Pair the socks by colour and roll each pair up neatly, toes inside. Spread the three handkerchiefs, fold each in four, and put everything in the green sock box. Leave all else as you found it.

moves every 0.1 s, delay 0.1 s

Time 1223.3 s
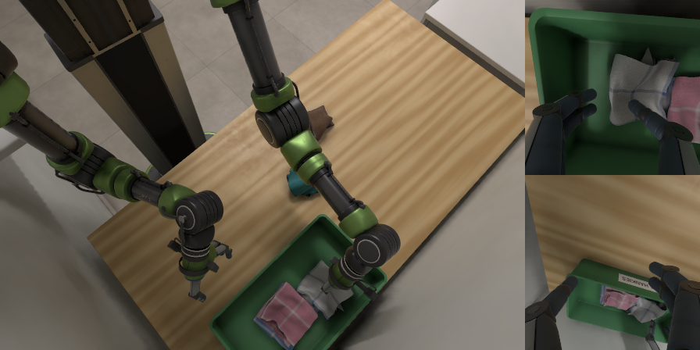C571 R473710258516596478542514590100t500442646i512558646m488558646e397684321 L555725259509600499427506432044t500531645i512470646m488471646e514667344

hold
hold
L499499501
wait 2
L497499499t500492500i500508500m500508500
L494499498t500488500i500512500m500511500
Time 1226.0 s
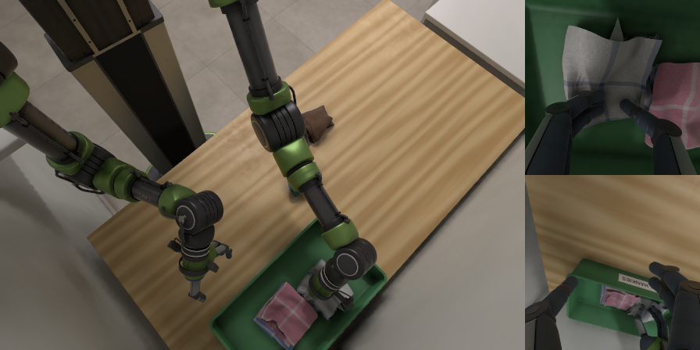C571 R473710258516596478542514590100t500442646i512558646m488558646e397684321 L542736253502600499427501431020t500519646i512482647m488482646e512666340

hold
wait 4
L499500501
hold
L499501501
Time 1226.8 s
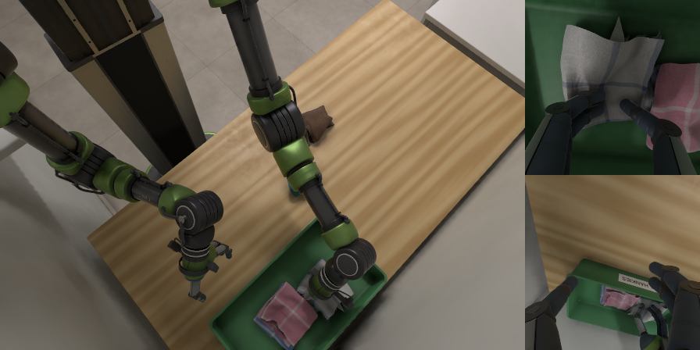C571 R473710258516596478542514590100t500442646i512558646m488558646e397684321 L542737253502600499427501431020t500519646i512482647m488482646e512666340

hold
L500501500
L500501500
hold
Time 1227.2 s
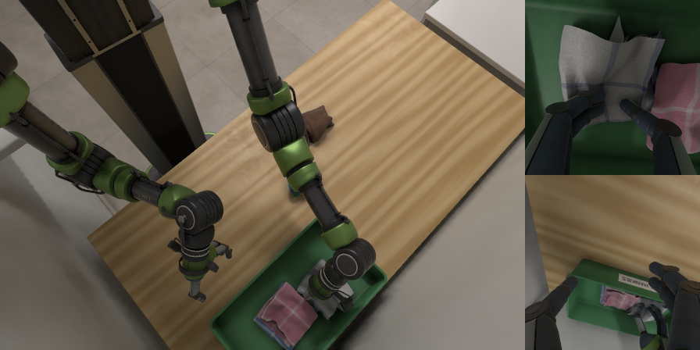C571 R473710258516596478542514590100t500442646i512558646m488558646e397684321 L542738253502600499427501431020t500519646i512482647m488482646e512666340

L499501502m500500501
L498501503
L497501505
L495501508
L494501510
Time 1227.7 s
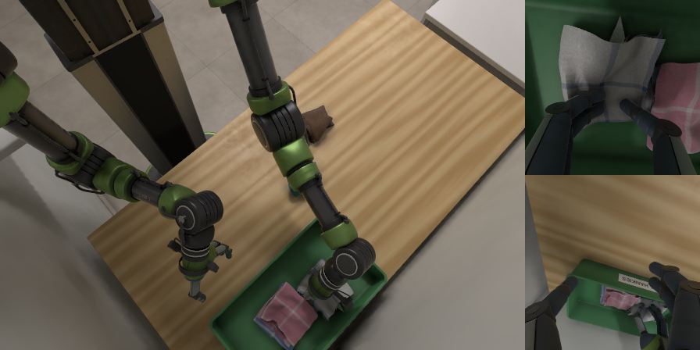C571 R473710258516596478542514590100t500442646i512558646m488558646e397684321 L542738254502600499427501431020t500519645i512482647m488482647e511667341

L492501513
L491501515t500501500
L490501516i500499500
L490501517
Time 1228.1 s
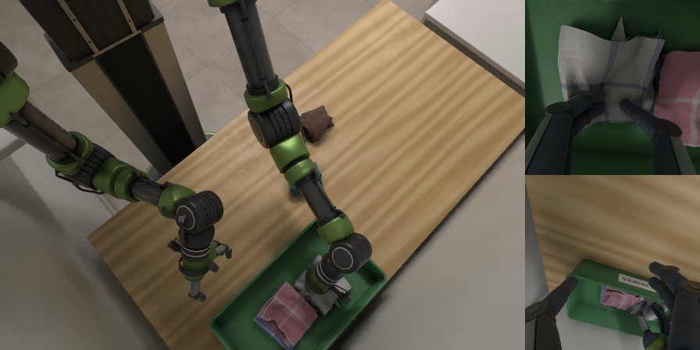C571 R473710258516596478542514590100t500442646i512558646m488558646e397684321 L540738257502600499427500431020t500519645i512482647m488482647e509670344

L490501518
L490501518
L490502518
L490502517
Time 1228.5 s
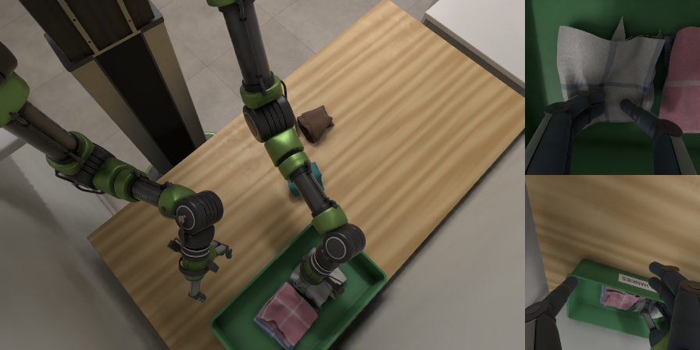C571 R473710258516596478542514590100t500442646i512558646m488558646e397684321 L537738263502600499427501431020t500519645i512482647m488482647e505674351

L490501516m500500499
L491501514
L493501512m500499500
L495501510
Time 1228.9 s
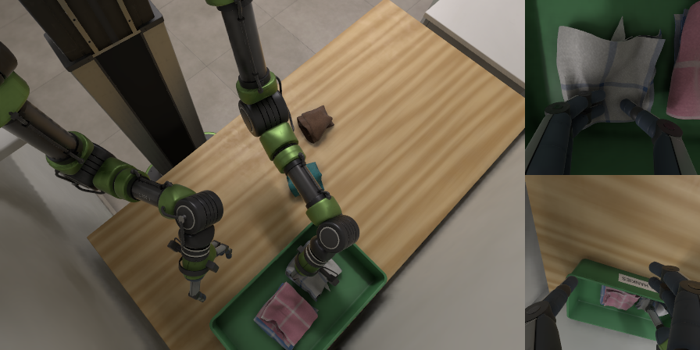C571 R473710258516596478542514590100t500442646i512558646m488558646e397684321 L534738268502600499427500431020t500519645i512482646m488482646e503677356

L496501507
L497502505
hold
hold
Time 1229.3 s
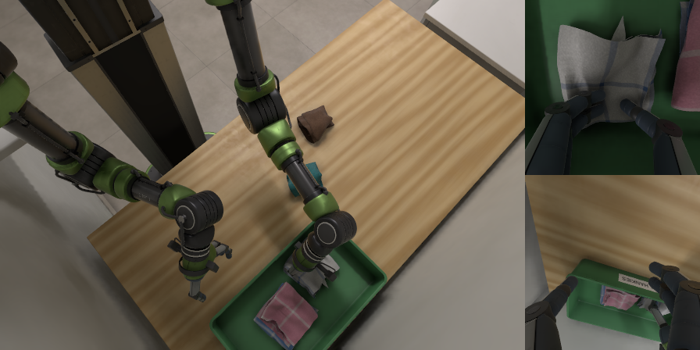C571 R473710258516596478542514590100t500442646i512558646m488558646e397684321 L533738269502600499427500431020t500519645i512482646m488482646e502677357

hold
L499498502
L498494503
L499488502500500501500t500500501
L499483501500501501500
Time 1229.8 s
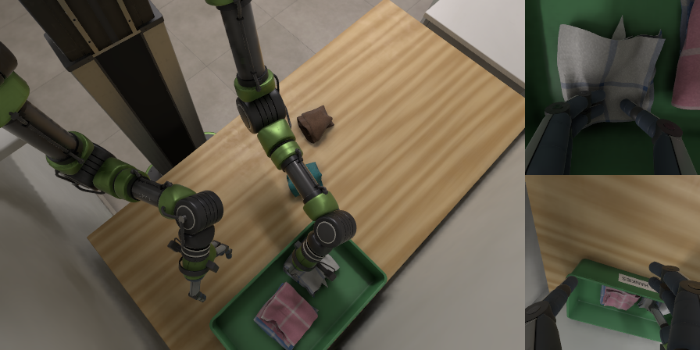C571 R473710258516596478542514590100t500442646i512558646m488558646e397684321 L533737270502600499427501431021t500520645i512482647m488482646e502677358

L500480500
L502479499501503499500t500500499
L506478497501504498500
L510479494501505498500
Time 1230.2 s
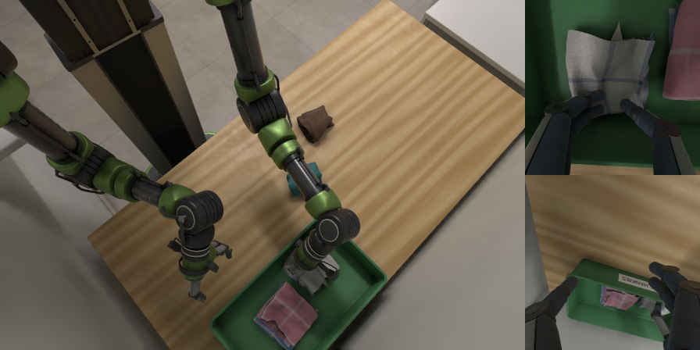C571 R473710258516596478542514590100t500442646i512558646m488558646e397684321 L533731270501600499426500432020t500519646i512482647m488482646e502677357

L513482491500505498500
L515486490500506498500
L516491490500507498500
L516495490500508498500
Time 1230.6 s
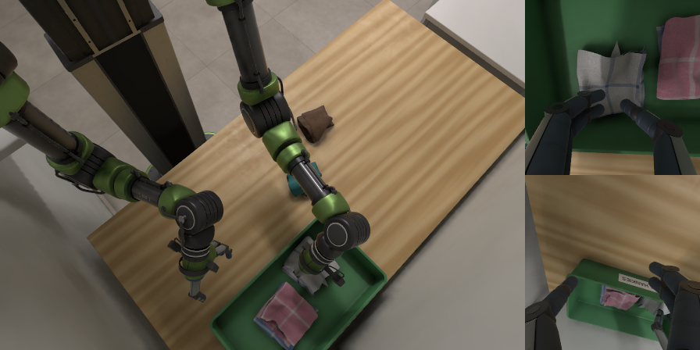C571 R473710258516596478542514590100t500442646i512558646m488558646e397684321 L537725267504600499422502437021t500519645i512482647m488482646e505675353

L516498490500509498500
L516500491500509498500
L517500490500509498500
L518500490500509498500
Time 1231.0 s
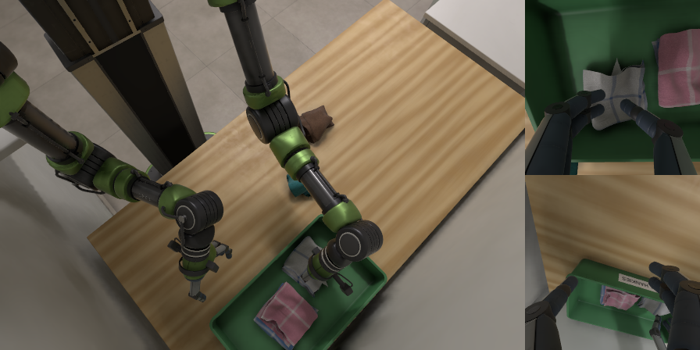C571 R473710258516596478542514590100t500442646i512558646m488558646e397684321 L543724263506600499417504445021t500519645i512482647m488482646e509671347

L519501489500510498500
L519501489500510497500
L519502489500509498500
L518501489499508498500
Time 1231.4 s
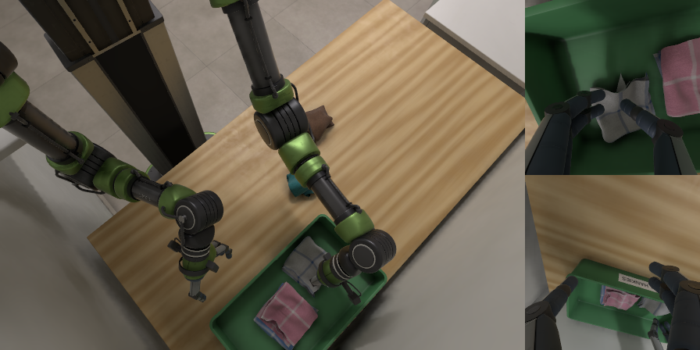C571 R473710258516596478542514590100t500442646i512558646m488558646e397684321 L550725259508600498410507456021t500519645i512482647m488482646e515665340

L515501491499507498500
L512501493499506498500
hold
hold
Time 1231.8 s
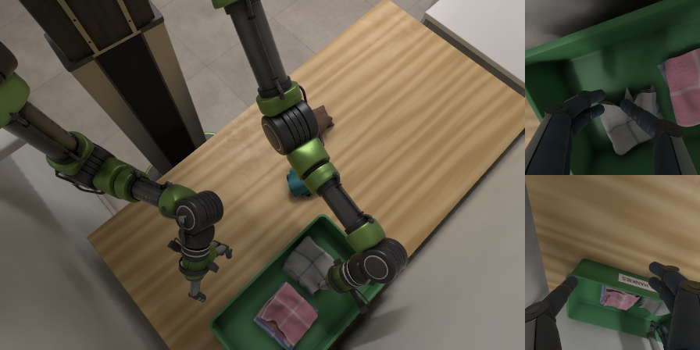C571 R473710258516596478542514590100t500442646i512558646m488558646e397684321 L555726256510599497407508464021t500519645i512482647m488482646e519660336

hold
L500499501500500500500
hold
hold
hold
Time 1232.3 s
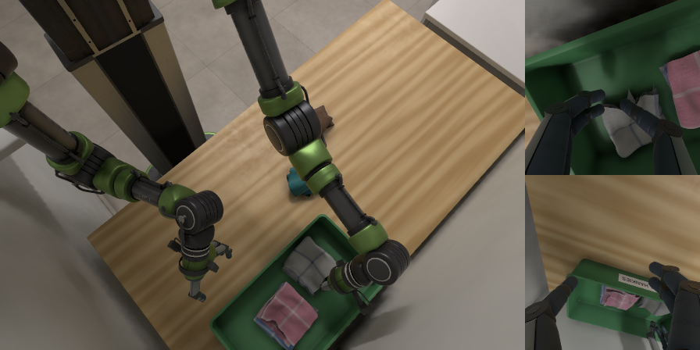C571 R473710258516596478542514590100t500442646i512558646m488558646e397684321 L556726255510599497407508464021t500519645i512482647m488482646e519660335

L498500499t500496500i500505500m500505500
L497501497
L495503495500500501500t500496500
L494504494t500496499i500504499m500504499
L494505493499500501500t500499500i500501500m500501500
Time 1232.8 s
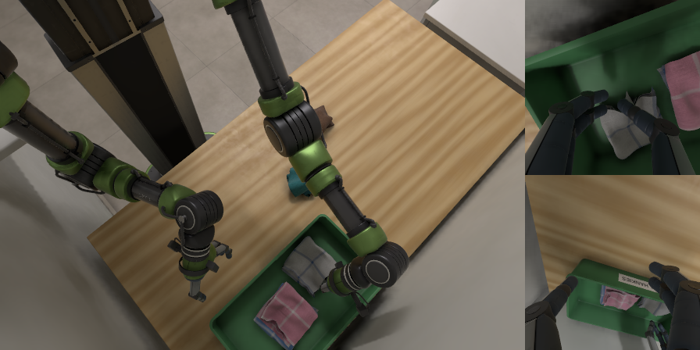C571 R473710258516596478542514590100t500442646i512558646m488558646e397684321 L555727254510599497407508464012t500515645i512486647m488486646e519659335

L493506493499500501500t500496499i500504499m500504499
L493507494t500501501i500499501m500499501
L494507495499500501500t500501501
L495507496499500501500
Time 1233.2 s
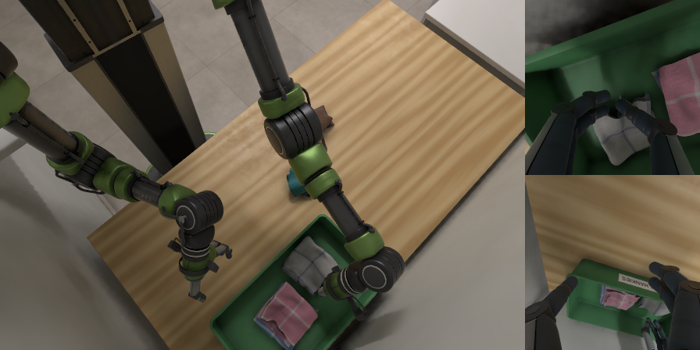C571 R473710258516596478542514590100t500442646i512558646m488558646e397684321 L553729252509600496407507464008t500513645i512488647m488488646e519658333

L496508497499500502500i500499500m500499500
L496509498
L497510499500500502500
L497511501500500502500
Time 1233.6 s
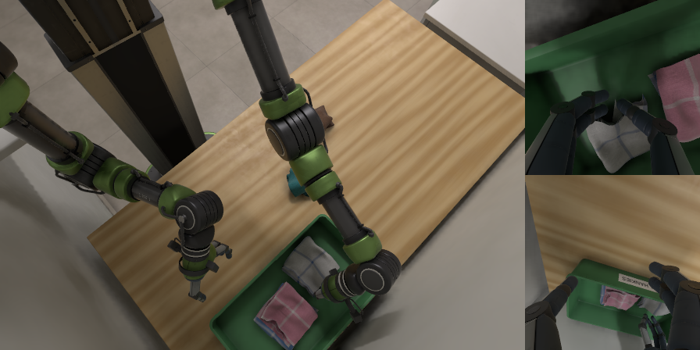C571 R473710258516596478542514590100t500442646i512558646m488558646e397684321 L552732250507600496407505464011t500514646i512487647m488487647e520656331

L497511501500500502500
L497510502500500502500
L496509503500500502500
L495507505
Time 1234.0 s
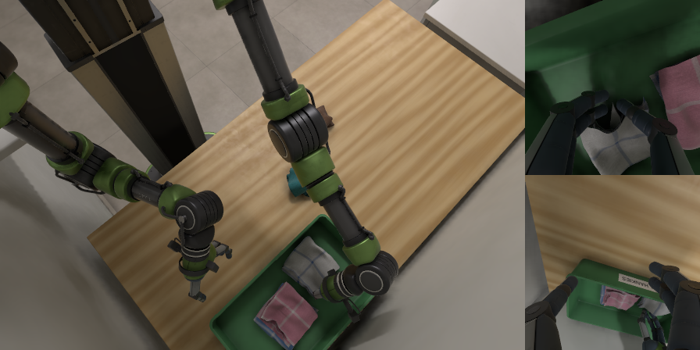C571 R473710258516596478542514590100t500442646i512558646m488558646e397684321 L551736250504600496407502464011t500514646i512486647m488487647e521653329

L494505506
L494502506
L494500506
hold
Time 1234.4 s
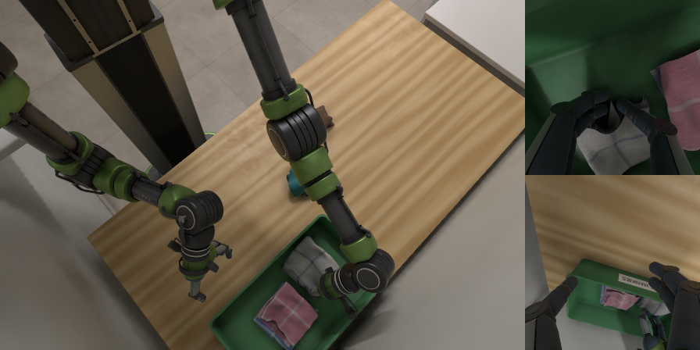C571 R473710258516596478542514590100t500442646i512558646m488558646e397684321 L549738252503600496407502464011t500514645i512486647m488487647e520655331

hold
hold
L499500501
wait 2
Lt500495500i500505500m500505500
L499499501
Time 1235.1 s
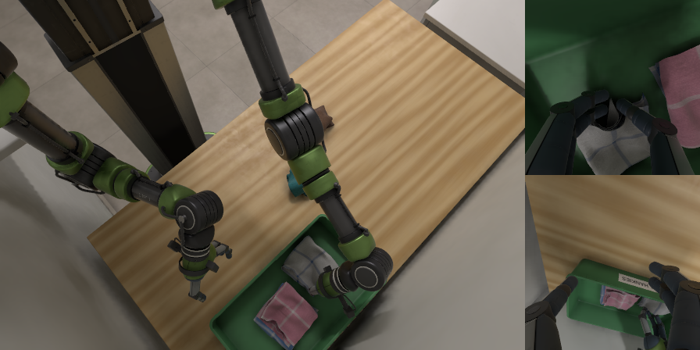C571 R473710258516596478542514590100t500442646i512558646m488558646e397684321 L549738252503600496407502464010t500514645i512487647m488487647e520656331

Lt500495500i500506500m500505500
Lt500495500i500506500m500505500
Lt500495500i500506500m500505500
Lt500495500i500506500m500506500
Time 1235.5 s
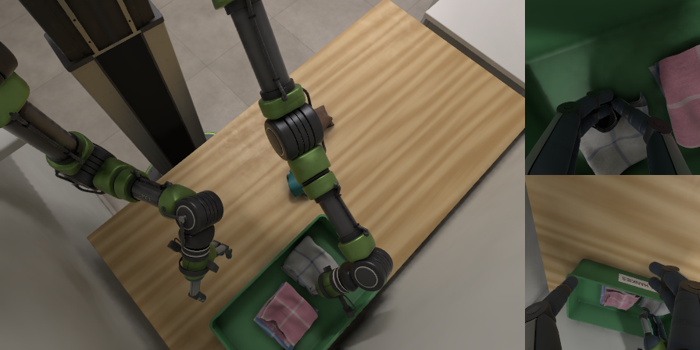C571 R473710258516596478542514590100t500442646i512558646m488558646e397684321 L548738252503600496407502464000t500509646i512492648m488492647e519656331

Lt500499499i500508498m500507499
Lt500497499i500505498m500506499
Lt500486494i500512495m500510495
Lt500477488i500518490m500516491
Lt500471483i500524487m500522488
Lm500521488
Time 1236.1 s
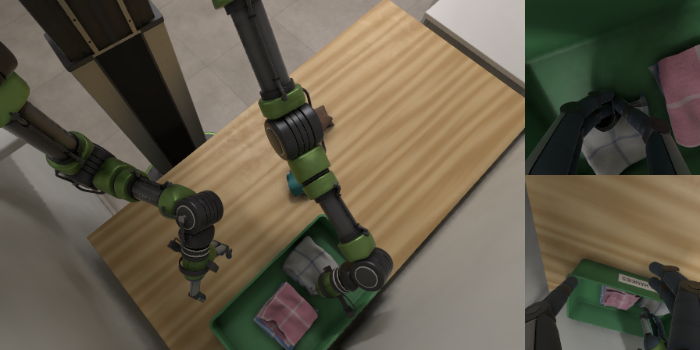C571 R473710258516596478542514590100t500442646i512558646m488558646e397684321 L548738252503600496407502464000t500509646i512493648m488495647e519656331

L499500501i500524487
Lt500479487i500516491m500518490
L498499500
L497499500
hold
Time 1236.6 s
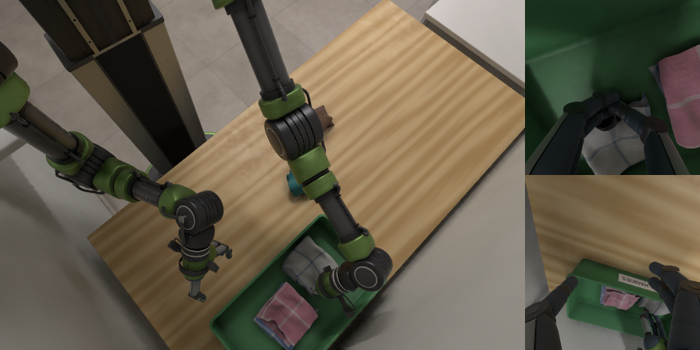C571 R473710258516596478542514590100t500442646i512558646m488558646e397684321 L548738252503600496407502464000t500503644i512500645m488497646e519656331

L498499500
hold
hold
L499499501
hold
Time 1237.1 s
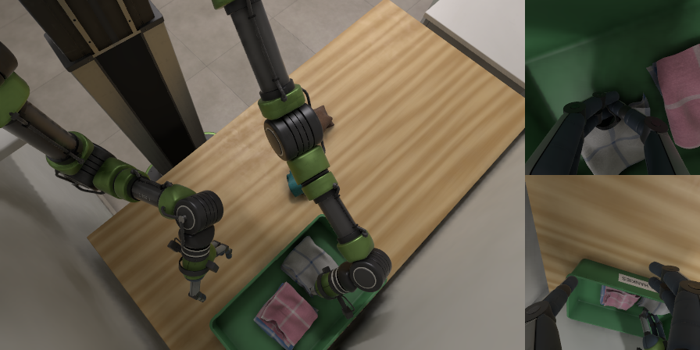C571 R473710258516596478542514590100t500442646i512558646m488558646e397684321 L548738252503600496407502464000t500503644i512500645m488497646e519656331

hold
L498498500
L497498499
L496497498
L496497497
L495497496
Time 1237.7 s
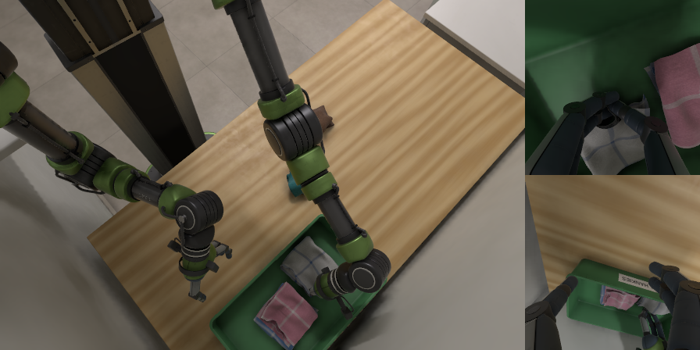C571 R473710258516596478542514590100t500442646i512558646m488558646e397684321 L547738251503600496407502464000t500503644i512500645m488497646e519656331

L494497495
L493498494
L493498494
L493499495499500499500
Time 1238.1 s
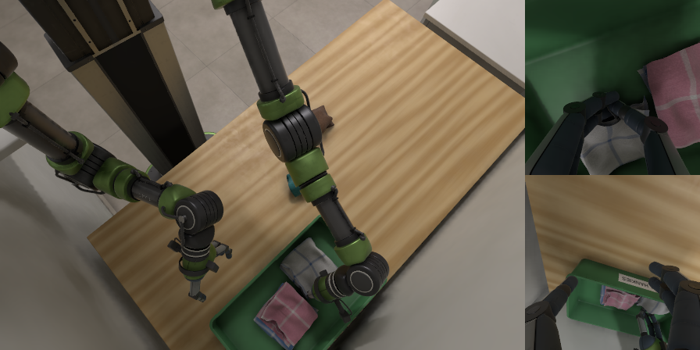C571 R473710258516596478542514590100t500442646i512558646m488558646e397684321 L545737250503600496407502464000t500503644i512500645m488497646e518655330

L494498495
L494499495498499499500
L494498495
L493499495
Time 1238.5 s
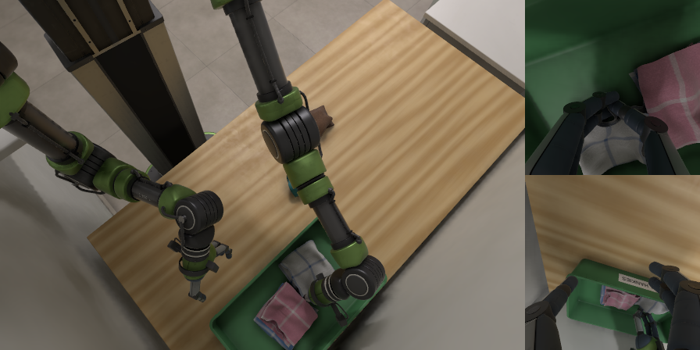C571 R473710258516596478542514590100t500442646i512558646m488558646e397684321 L543737247504600495407502464000t500503644i512500645m488497646e517655329

L493499495
L493500496
L493500496
L494500497
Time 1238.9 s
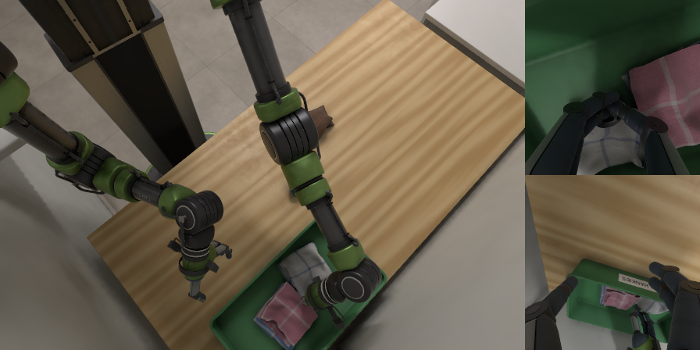C571 R473710258516596478542514590100t500442646i512558646m488558646e397684321 L541737245504600494407502463000t500503644i512500645m488497646e516655328

L495500498
hold
hold
hold
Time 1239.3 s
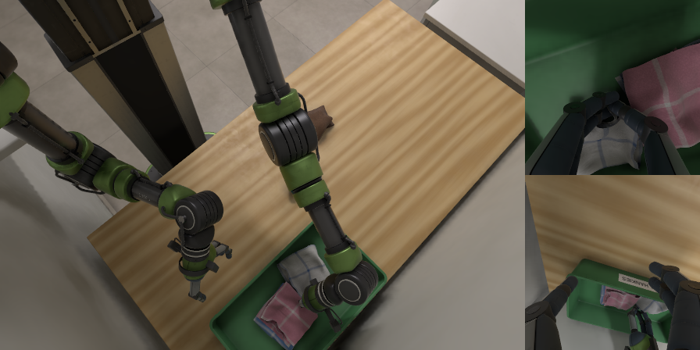C571 R473710258516596478542514590100t500442646i512558646m488558646e397684321 L540738244504600494407502463000t500503644i512500645m488497646e516654327

hold
L500499502500501500500
Lt500489493i500507495m500509495
L501499502t500507499i500489499m500492499
L501499503t500517501i500482500m500483500
L502498503t500521503i500485501m500483501
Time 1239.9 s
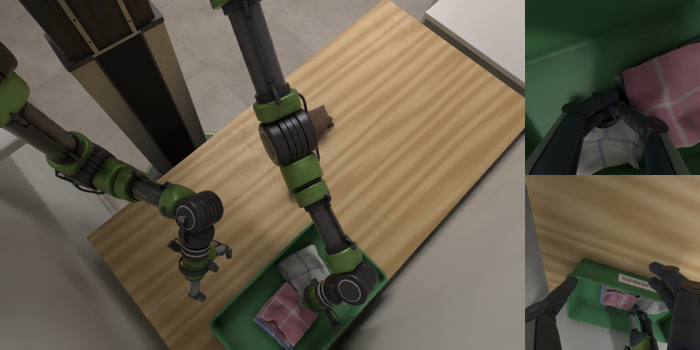C571 R473710258516596478542514590100t500442646i512558646m488558646e397684321 L540738244504600494407502464000t500504643i512497645m488495645e516654327

L502498503t500518502i500484502m500484501
L503496502t500509501m500492501
L503494502t500503500
L504490501
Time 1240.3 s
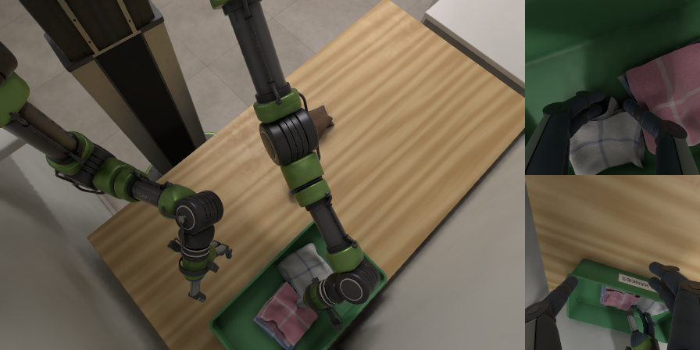C571 R473710258516596478542514590100t500442646i512558646m488558646e397684321 L541737245504600494407502464030t500525645i512479646m488477646e516654327

L504487501
L503485500
L502486501
L501485503
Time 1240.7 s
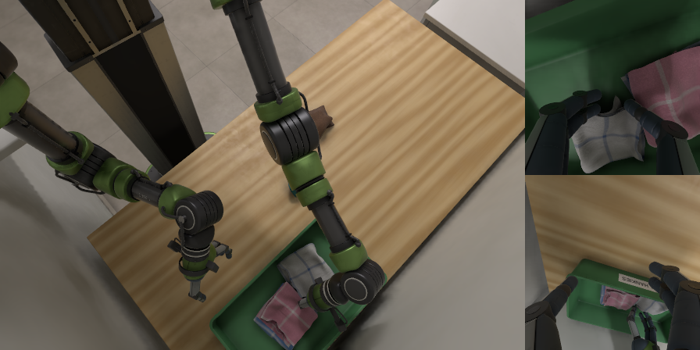C571 R473710258516596478542514590100t500442646i512558646m488558646e397684321 L542733245504600494407502464032t500525645i512476646m488476647e517655328

L501484505
L502483508
L503485510500499501500
L504487514501498501500
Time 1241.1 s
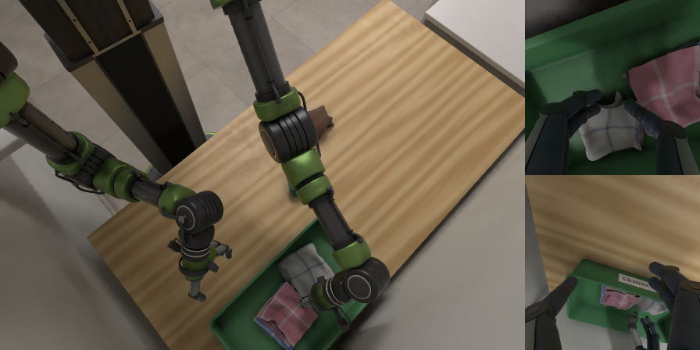C571 R473710258516596478542514590100t500442646i512558646m488558646e397684321 L543728246504600494407502464032t500525645i512476646m488476647e516658331

L503489517501498502500
L503491521502498502500
L503492523
L502495523501498501500
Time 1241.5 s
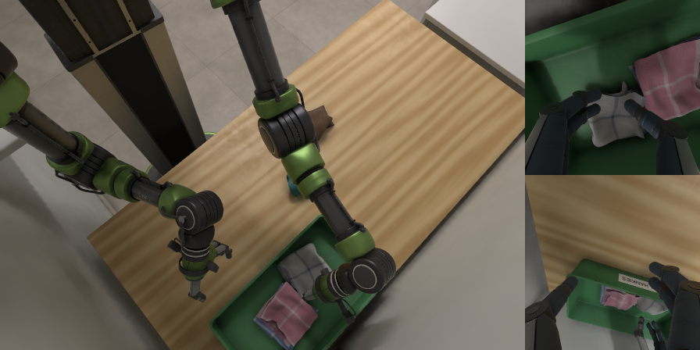C571 R473710258516596478542514590100t500442646i512558646m488558646e397684321 L545725252502600496408500462032t500525645i512476646m488476647e515662336

L502498523501498501500
L502500522501498502500
L501502521501498502500
L501503520
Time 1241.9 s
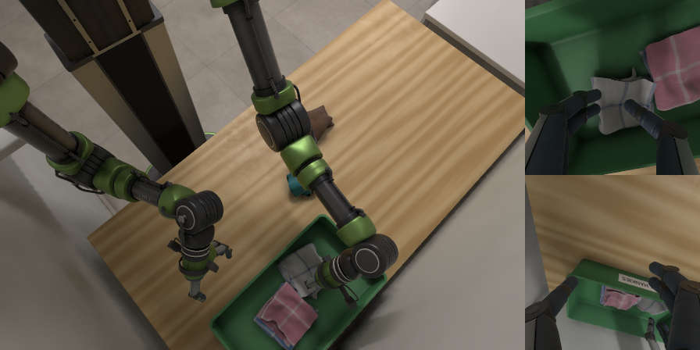C571 R473710258516596478542514590100t500442646i512558646m488558646e397684321 L546724259501600497408499460032t500525645i512476646m488476647e514666342

L501505519501498501500
L501505516
L500504512
L499502508
